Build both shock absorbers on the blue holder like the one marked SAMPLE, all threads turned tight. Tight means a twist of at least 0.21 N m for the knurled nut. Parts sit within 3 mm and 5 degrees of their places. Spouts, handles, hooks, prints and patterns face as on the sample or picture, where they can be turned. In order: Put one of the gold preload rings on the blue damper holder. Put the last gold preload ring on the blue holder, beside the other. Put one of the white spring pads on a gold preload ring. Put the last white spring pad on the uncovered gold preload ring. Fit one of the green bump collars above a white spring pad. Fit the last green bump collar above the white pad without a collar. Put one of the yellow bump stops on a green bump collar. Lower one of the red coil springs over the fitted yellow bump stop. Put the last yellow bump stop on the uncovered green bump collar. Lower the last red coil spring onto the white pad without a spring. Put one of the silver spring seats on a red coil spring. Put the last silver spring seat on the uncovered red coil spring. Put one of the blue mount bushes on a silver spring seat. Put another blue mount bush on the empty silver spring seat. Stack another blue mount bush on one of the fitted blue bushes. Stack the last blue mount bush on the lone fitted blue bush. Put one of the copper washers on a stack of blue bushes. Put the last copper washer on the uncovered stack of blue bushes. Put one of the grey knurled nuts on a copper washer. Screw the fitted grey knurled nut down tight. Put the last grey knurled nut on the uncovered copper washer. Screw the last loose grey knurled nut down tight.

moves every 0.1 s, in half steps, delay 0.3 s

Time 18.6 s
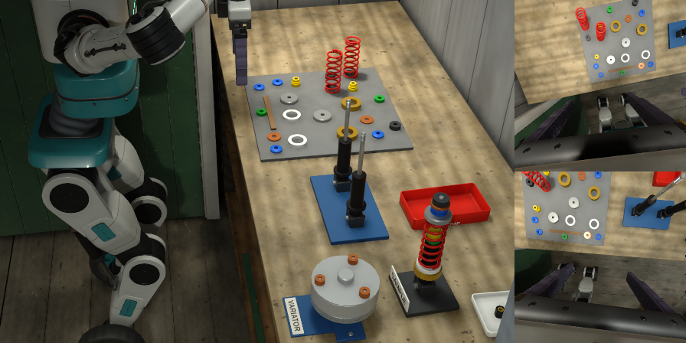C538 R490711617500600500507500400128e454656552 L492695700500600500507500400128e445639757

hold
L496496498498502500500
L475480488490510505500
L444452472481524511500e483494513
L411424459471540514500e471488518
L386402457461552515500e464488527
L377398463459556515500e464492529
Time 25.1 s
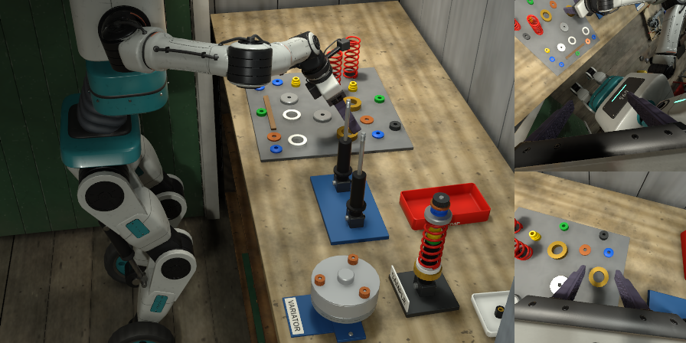C538 R559765640548587513525500403070e496680568 L470664697478591464463458417128e441637771

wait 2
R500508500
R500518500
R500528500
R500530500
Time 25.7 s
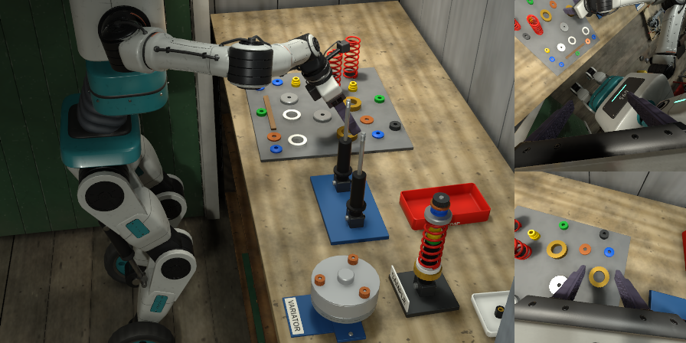C538 R559766640548587513525500403070e496681568 L470664697478591464463458417128e441637771

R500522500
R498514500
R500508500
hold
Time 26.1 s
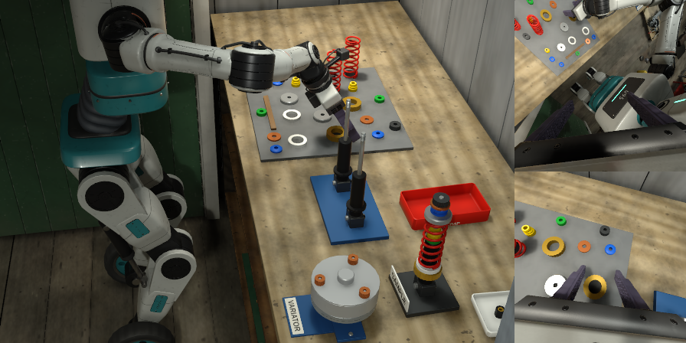C538 R559772640548587512525500403070e497683569 L470664697478591464463458417128e441637771

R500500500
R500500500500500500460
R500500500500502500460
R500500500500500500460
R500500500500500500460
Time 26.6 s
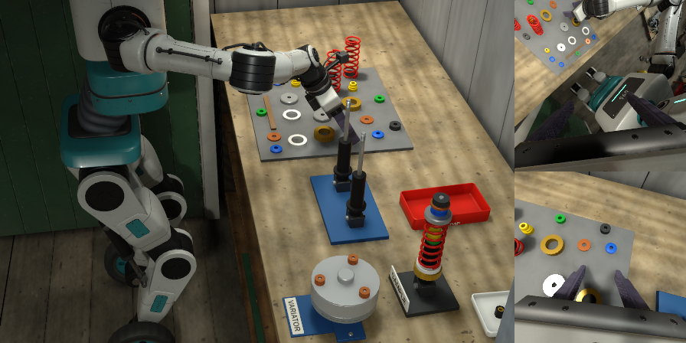C538 R559773640548587513525500403070e497684569 L470664697478591464463458417128e441637771

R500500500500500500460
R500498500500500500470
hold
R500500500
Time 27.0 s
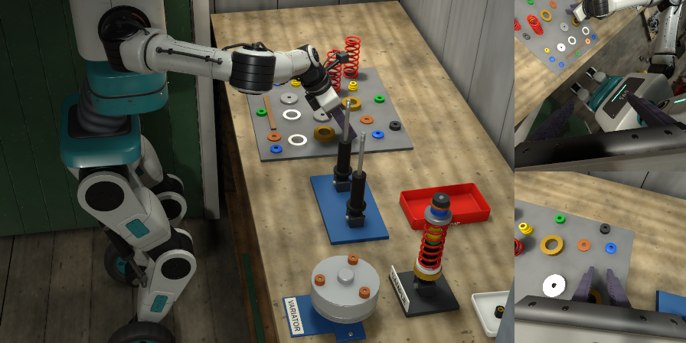C538 R559773640548587512525500403030e497684569 L470664697478591464463458417128e441637771

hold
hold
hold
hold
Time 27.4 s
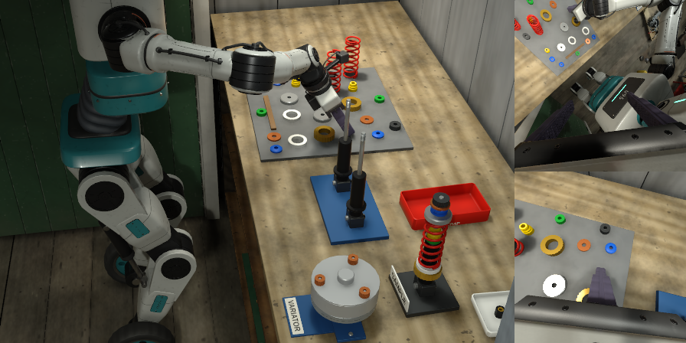C538 R559773640548587512525500403000e497684569 L470664697478591464463458417128e441637771

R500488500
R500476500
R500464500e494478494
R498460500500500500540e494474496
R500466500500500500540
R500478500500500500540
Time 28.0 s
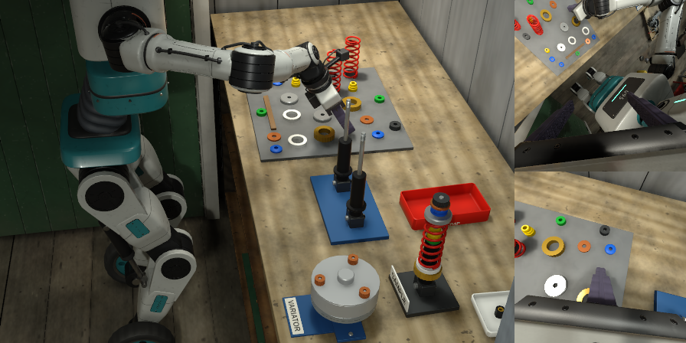C538 R559771640548587512525500403000e497683569 L470664697478591464463458417128e441637771

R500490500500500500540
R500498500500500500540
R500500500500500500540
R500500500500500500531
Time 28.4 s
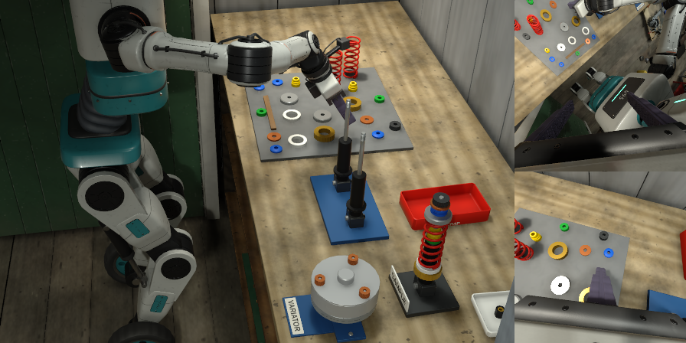C538 R559764640549587512525500403000e496679568 L470664697478591464463458417128e441637771

hold
hold
R492502502
R480504502
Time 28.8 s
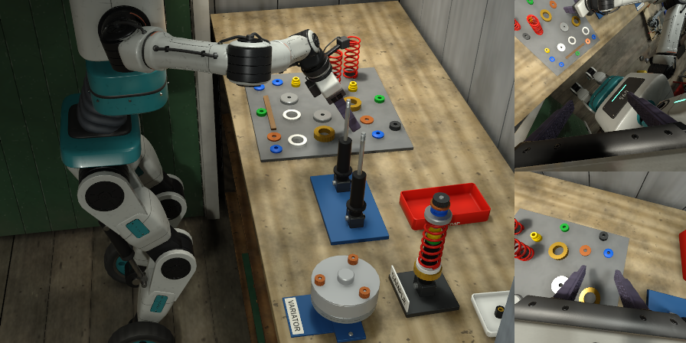C538 R559763640549587512525500403071e496679568 L470664697478591464463458417128e441637771

R462508501500498500500
R450510501500496500500
R450508499500496500500
R456508501
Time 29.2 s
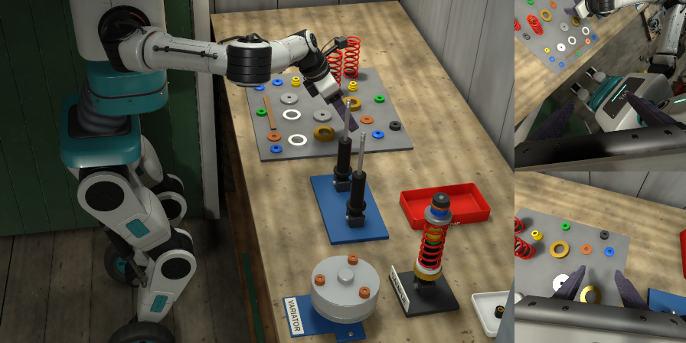C538 R558763640549587512525500403071e496679567 L470664697478591464463458417128e441637771

R470506501500498500500
R482504500
hold
hold
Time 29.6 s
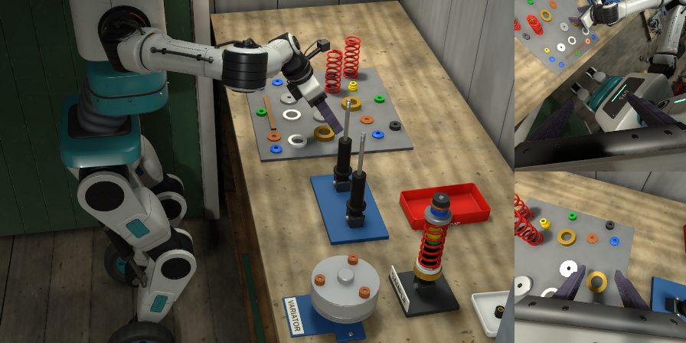C538 R547765640549586514527500404071e494680564 L470664697478591464463458417128e441637771

hold
hold
hold
R498510500
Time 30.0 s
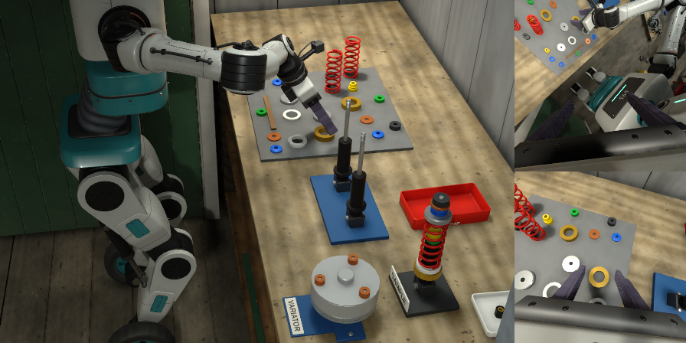C538 R545766640548586514528500404071e493680563 L470664697478591464463458417128e441637771

R498520500
R500528500
R500528500
R500524500
R500514500
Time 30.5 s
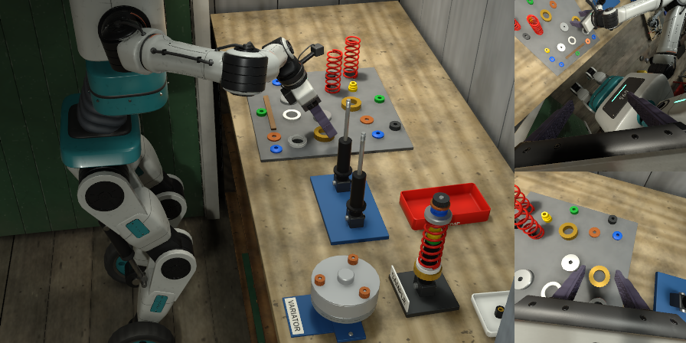C538 R544769640548586514528500404071e494681563 L470664697478591464463458417128e441637771

R500506500
R500502500
hold
R500500500500500500460
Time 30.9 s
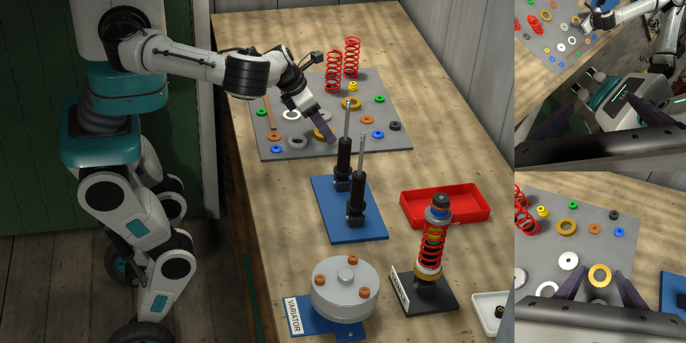C538 R544773640548586514528500404071e494684564 L470664697478591464463458417128e441637771

R500500500500500500460
R500500500500500500460
hold
R500500500500500500460
R500500500500500500490
R500500500500500500490
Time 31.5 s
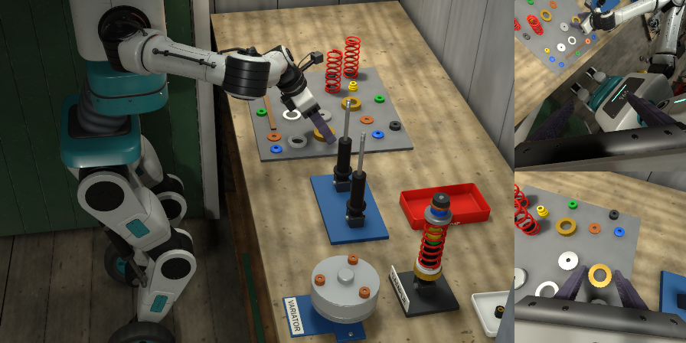C538 R544773640548586514528500404056e494684564 L470664697478591464463458417128e441637771

R500500500500500500490
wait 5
R500486500
R500470498e494478496
R502444486500506500500e486468486
R505424472500512502500e478462479
R505410458500516502500e469458469
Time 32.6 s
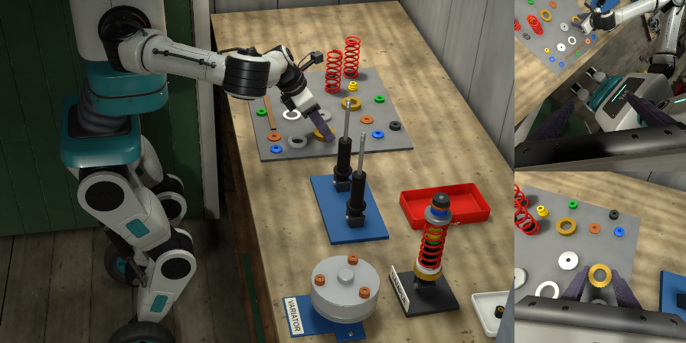C538 R544772640548586514528500404053e494684564 L470664697478591464463458417128e441637771

R505406448500518500500
R507402446500520500500
R507402444498522500500
R507402444498522500500
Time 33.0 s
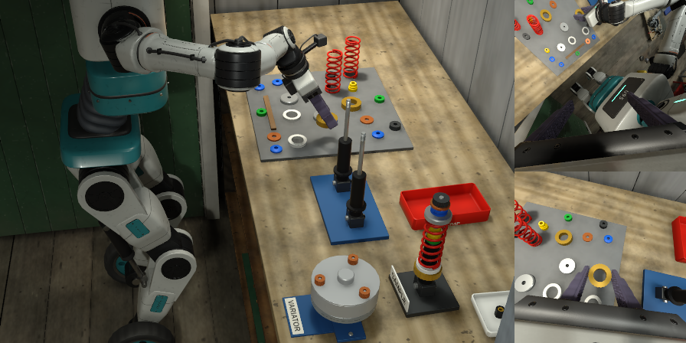C538 R545760636549587511522500403053e489676559 L470664697478591464463458417128e441637771

R507404444500522500500
R509404444500522500500e472470487
R507404444498522500500e474468491
R507406442498520500500e476474491
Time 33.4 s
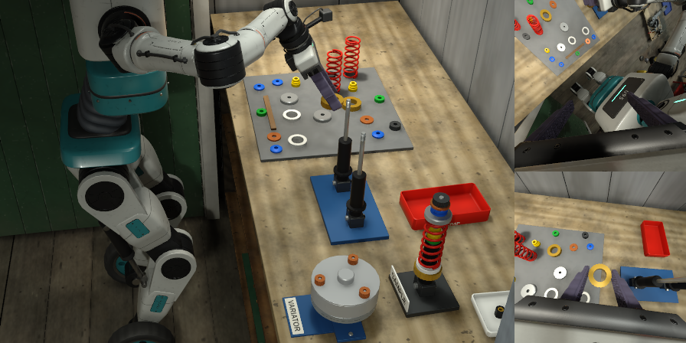C538 R547736623550587503505500400053e482670553 L470664697478591464463458417128e441637771

R508412436500520500500
R510426420500518500500
R512446406498516500500
R515466396498512500500
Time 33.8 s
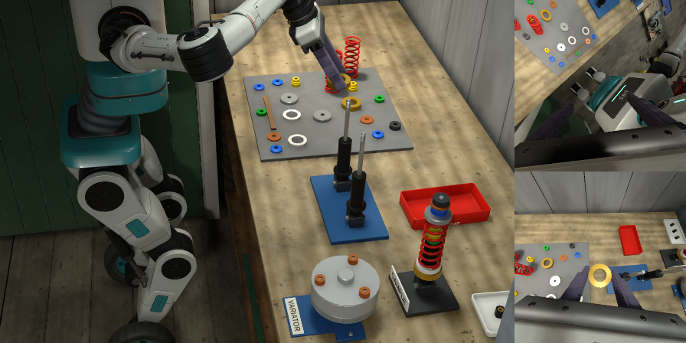C538 R548715610550587495490500401053e476664550 L470664697478591464463458417128e441637771

R515482392498510500500
R515492390500508498500
R513498390500508498500e465528471
R513500394498508500500e470518479
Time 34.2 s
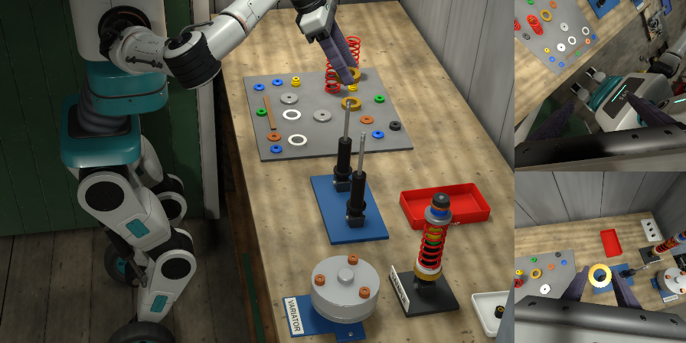C538 R550702591548587490479500402053e469666545 L470664697478591464463458417128e441637771

R512504404498506500500
R510528428498504500500
R507554452
R503576478
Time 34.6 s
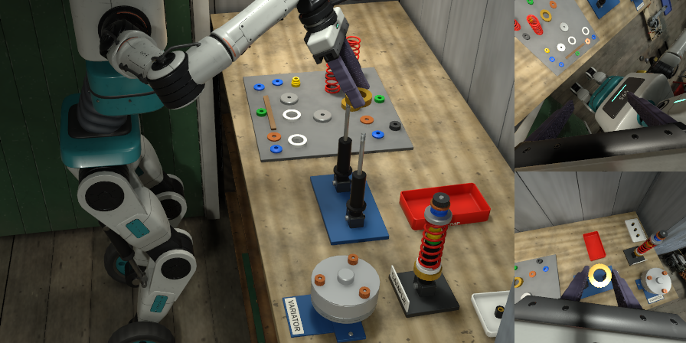C538 R553701567548587487473501404053e462671539 L470664697478591464463458417128e441637771

R500586494500502500500
R500578500
R500560502
R500540502
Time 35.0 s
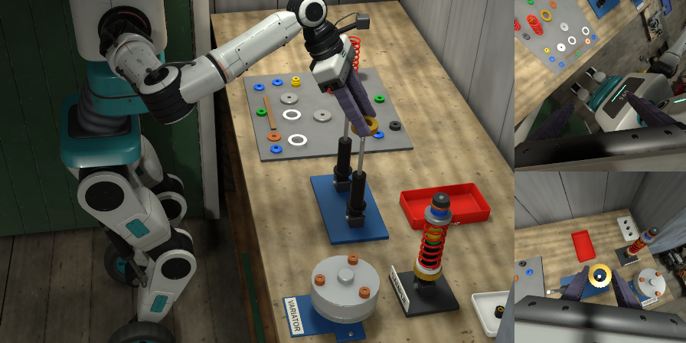C538 R555712556548587486471500404053e458678535 L470664697478591464463458417128e441637771

R500524500
hold
R500502500
hold
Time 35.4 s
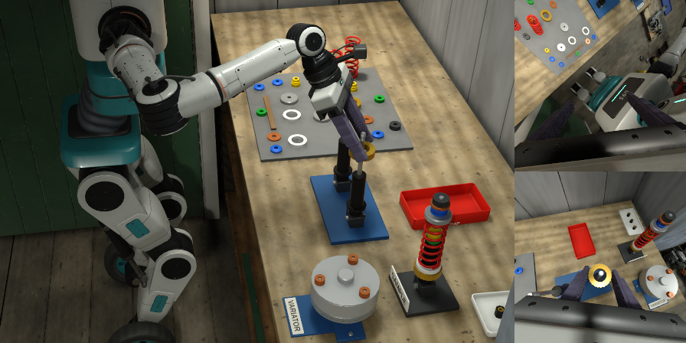C538 R555726556548587485470500404053e457682534 L470664697478591464463458417128e441637771

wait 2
R500510502
R498524502
R498538500
R500544500
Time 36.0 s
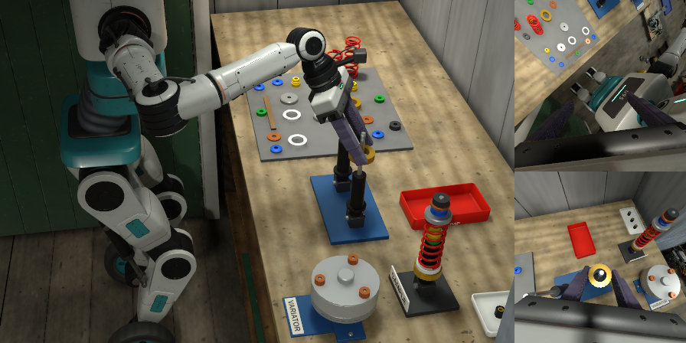C538 R555727556547587485470500404053e456683534 L470664697478591464463458417128e441637771

R500538500
R500530500
R500524500
R500524500500500498500
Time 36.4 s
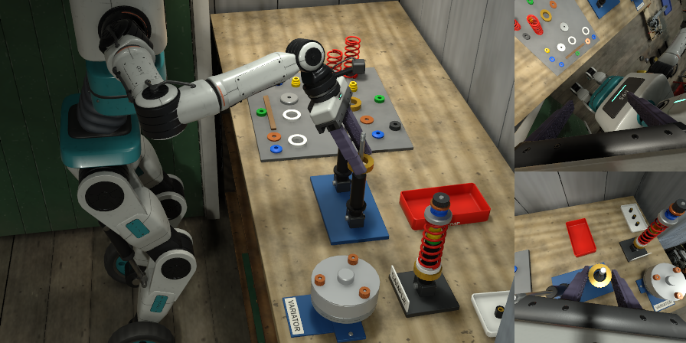C538 R555734556547587485470500404053e456685534 L470664697478591464463458417128e441637771

R500538500
R500554500
R500560500
R500558500
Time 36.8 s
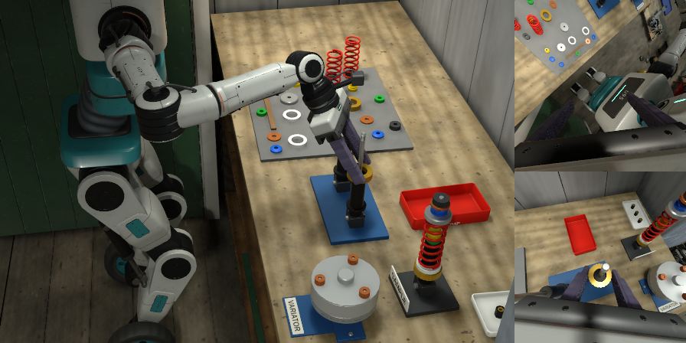C538 R555740556548587485470500404053e455686533 L470664697478591464463458417128e441637771

R500548502
R500538500
R500526500
R500516500
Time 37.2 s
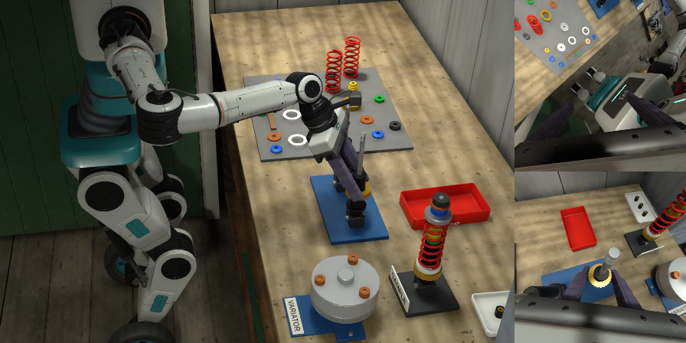C538 R555753556548586485470500404053e455688533 L470664697478591464463458417128e441637771

R500508500
hold
hold
R500502500500500500517
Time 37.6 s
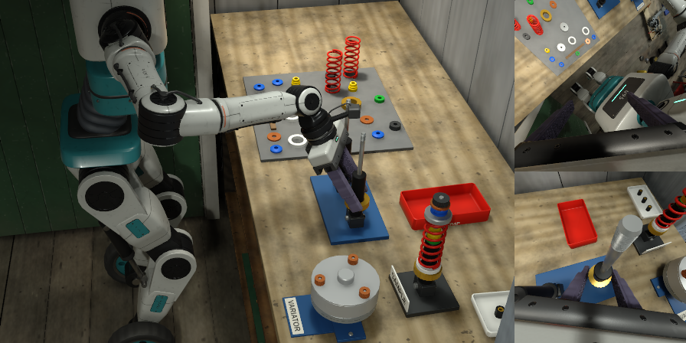C538 R555759556548586485470500404053e456688533 L470664697478591464463458417128e441637771

hold
hold
hold
hold
hold
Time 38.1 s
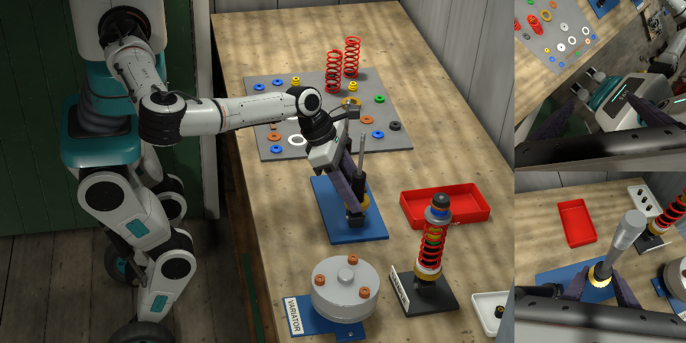C538 R555759556548586485470500404063e456688533 L470664697478591464463458417128e441637771

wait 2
R488496504
R472492509
R449484523500498500500
R433478538500494500500
R429474560500488500500
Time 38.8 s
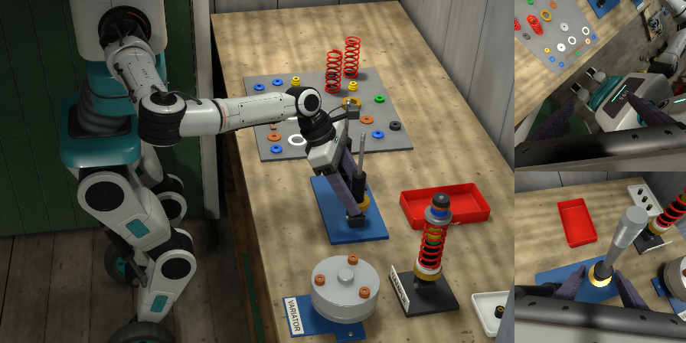C538 R554759556548586485470500404070e455688533 L470664697478591464463458417128e441637771

R436472580500484502500
R448476595500480502500
R459480603500478502500
R481488610500478500500
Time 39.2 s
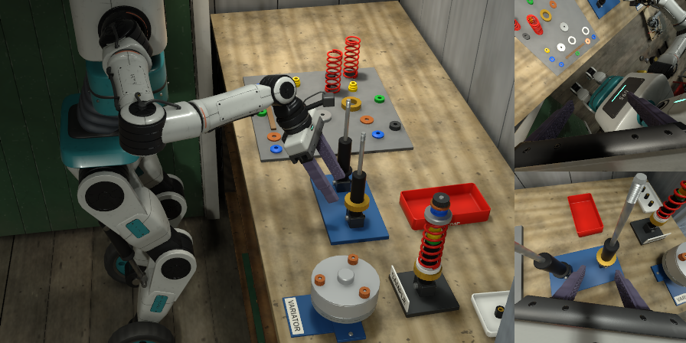C538 R543756562549586487473500404070e446692531 L470664697478591464463458417128e441637771

R501498612500478500500e575462526
R521506611502478502500e591456536
R535508605502480502500e597452550
R541512605502480500500e595464558
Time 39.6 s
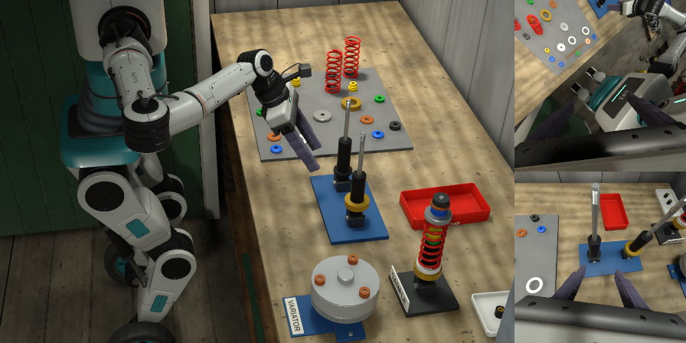C538 R532750586550586494490499401070e451690532 L470664697478591464463458417128e441637771

R543510605500480500500e589472562
R541512605500480500500e582478568
R541512605502480500500
R542510603502482500500
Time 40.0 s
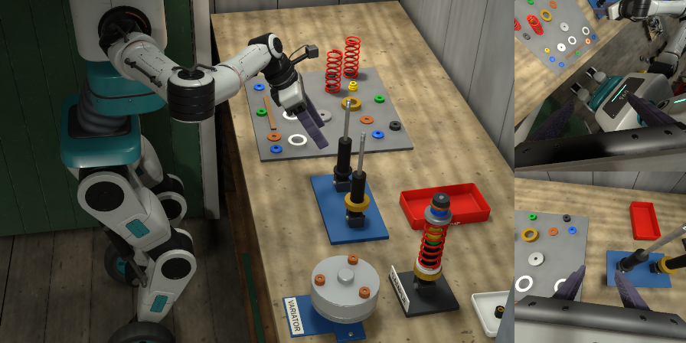C538 R539752610550586502505500400070e472680542 L470664697478591464463458417128e441637771

R542512603502482500500
R543510605500480498500
R542512603500480498500
R542512603502480498500e542506583
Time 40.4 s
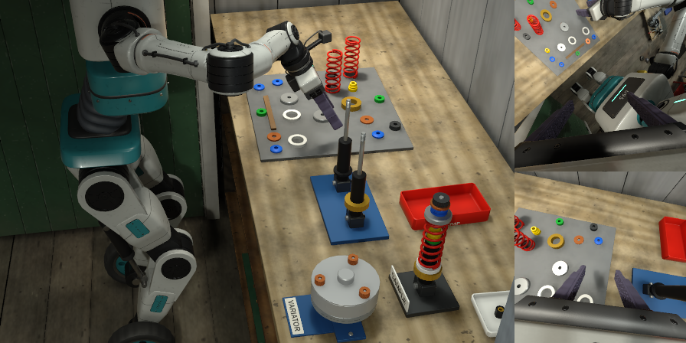C538 R547754630549587508518500402070e489676558 L470664697478591464463459417128e441637771

R542512601502480500500e536506585
R540510593500482500500
R534512583500484498500
R525522559502488498500
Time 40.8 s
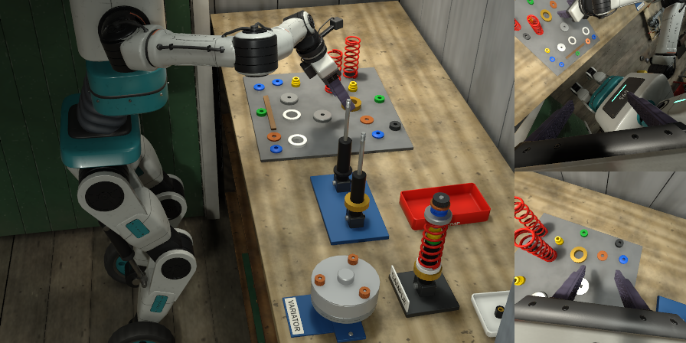C538 R557757655547587516533500406070e500677577 L470664697478591464463459417128e441637771

R515532534
R510530514500498498500
R504522504500498498500
R500512498
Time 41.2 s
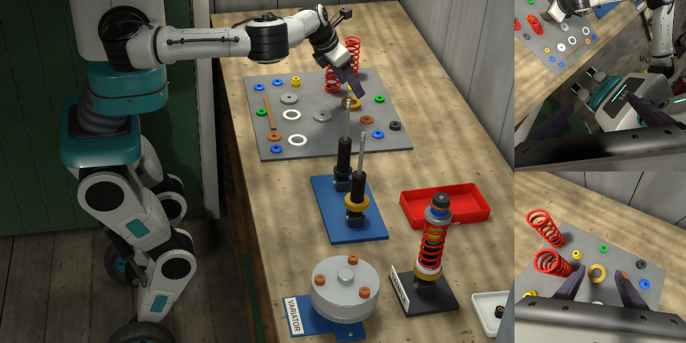C538 R564761673545587522544500410070e505681592 L470664697478591464463458417128e441637771

hold
hold
hold
hold
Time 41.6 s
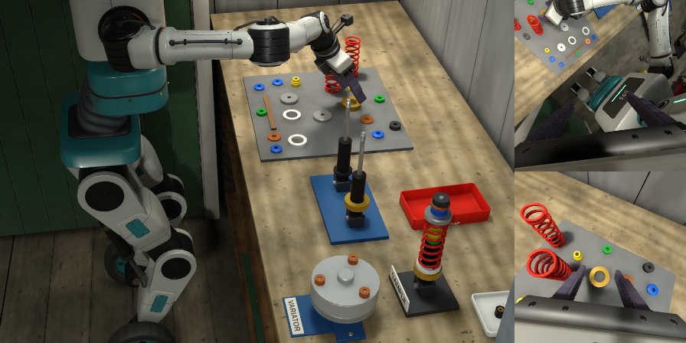C538 R565766675545586522545500411070e506684595 L470664697478591464463458417128e441637771

R500508500
R500518500
R500528500
R502528500
R500524498
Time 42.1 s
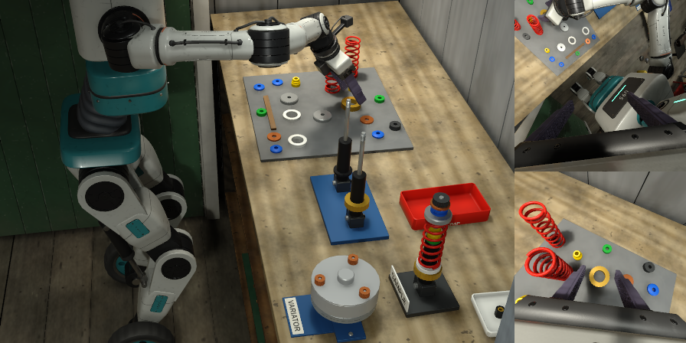C538 R565767675545586522545500411070e506684595 L470664697478591464463458417128e441637771

R500516500
R500508500
hold
hold
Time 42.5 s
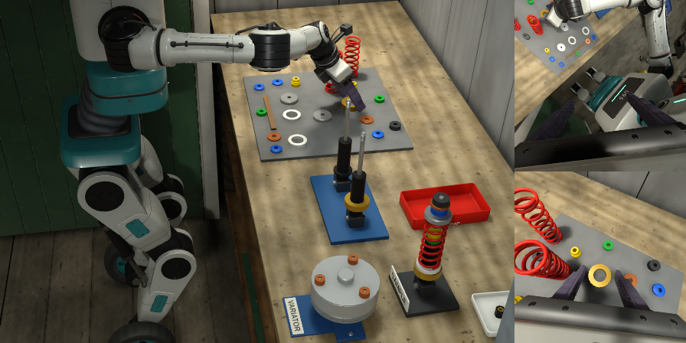C538 R565772675545586522545500411070e506687595 L470664697478591464463458417128e441637771

R500500500500500500460
R500500500500500500460
R500500500500500500460
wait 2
R500500500500500500460
R500500500500500500490
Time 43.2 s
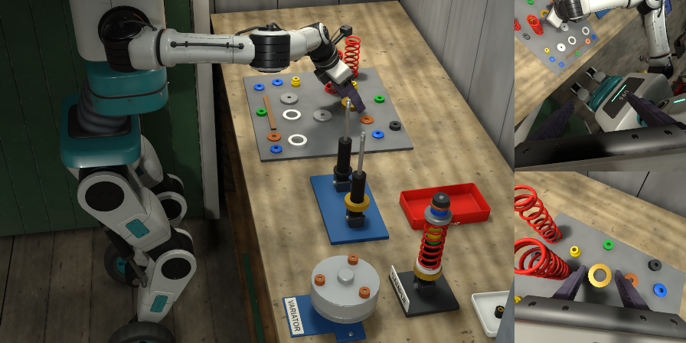C538 R565773675545586523545500411063e506688595 L470664697478591464463458417128e441637771

R500500500500500500490
R500500500500500500490
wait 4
R500486500
R498470496500502500500
R497450478500506500500
R493436456500510502500
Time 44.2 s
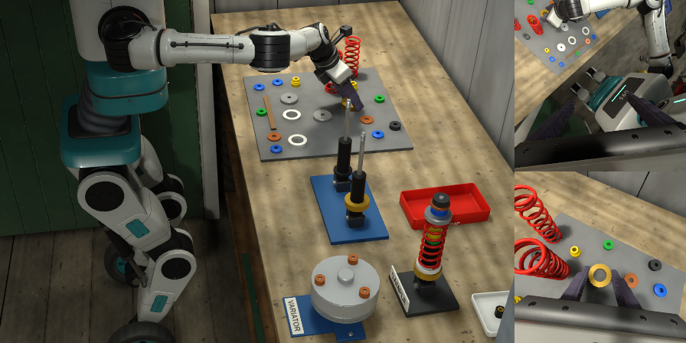C538 R565773675545586522545500411053e506688595 L470664697478591464463458417128e441637771

R490430434500514502500
R488430418500518500500
R486430414500520500500
R486428414500520502500
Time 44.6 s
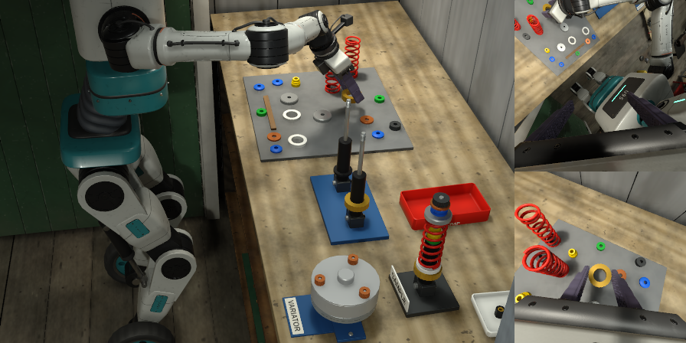C538 R564761668546587520540500408053e505682590 L470664697478591464463458417128e441637771

R486428414500518502500e462462437
R486430412500518500500e457464439
R486430412498520500500
R486428412498520502500
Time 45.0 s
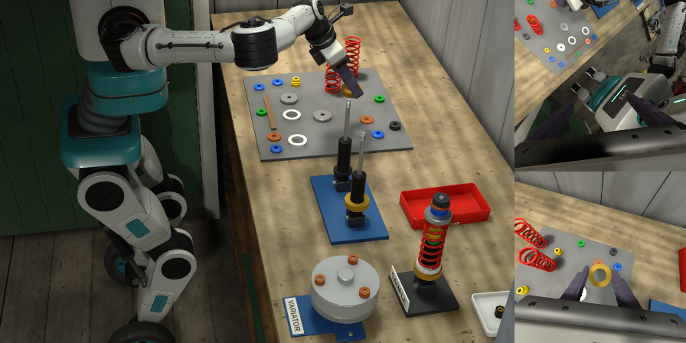C538 R561746650548586514527501404053e499674575 L470664697478591464463458417128e441637771

R486428414500520502500
R486430414500520500500
R486430412498520500500
R486428412498520500500
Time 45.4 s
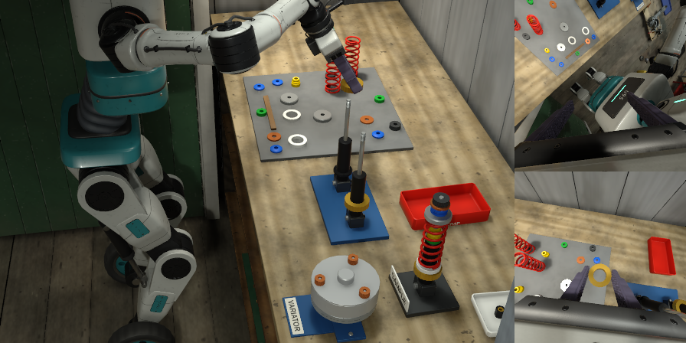C538 R558730631550587507513500401053e489668562 L470664697478591464463458417128e441637771

R484428412498520502500
R486432412500520502500e459492469
R486438416500518500500e461492473
R488450422498514500500
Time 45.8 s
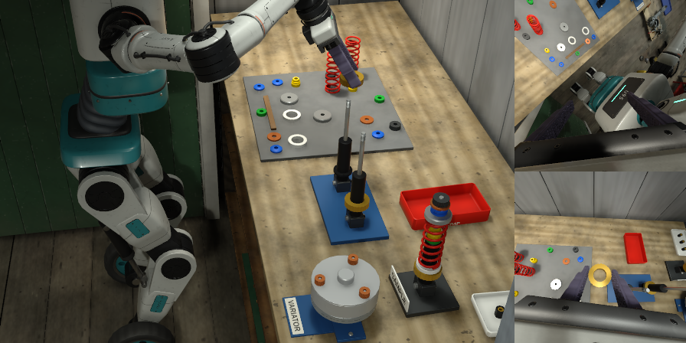C538 R555715612550586499498500400053e479666552 L470664697478591464463458417128e441637771

R490468434498510500500
R491486446500508500500
R495518464
R497550478
